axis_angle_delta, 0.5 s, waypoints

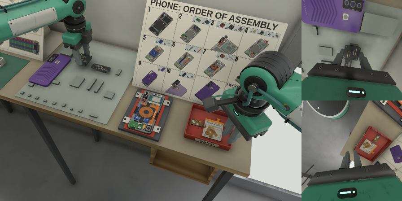R 401 -393 110, 0 0 -100, 92 39 0, 13. L 762 64 39, 0 0 -100, 95 -30 0, 49. Camera 97 -178 594, 64 -2 -77, 2 -100 5

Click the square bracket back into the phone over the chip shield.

right position: 0.0 0.0 0.0
left position: -11.1 -14.4 2.5; rotation: 0.10 0.13 0.99 0.5; gripper: 3.9
